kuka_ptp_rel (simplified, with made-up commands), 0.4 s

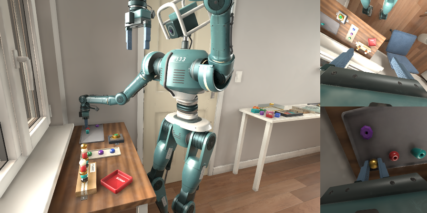R joints 26 32 46 47 1 -87 -36, 353 -647 780, 1 0 -100, 31 95 0, 24. L joints 143 18 -101 89 139 -99 70, 351 36 1335, 0 0 -100, 0 100 0, 110. Torso joints 472. Base. Camera 751 637 1287, -64 -72 -26, -75 65 4

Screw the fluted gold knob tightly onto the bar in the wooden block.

R: PTP_REL {A1 -1.41, A2 -1.99, A3 0.68, A4 18.26, A5 0.74, A6 -14.42, A7 -5.13}
R: GRIP(0.0)
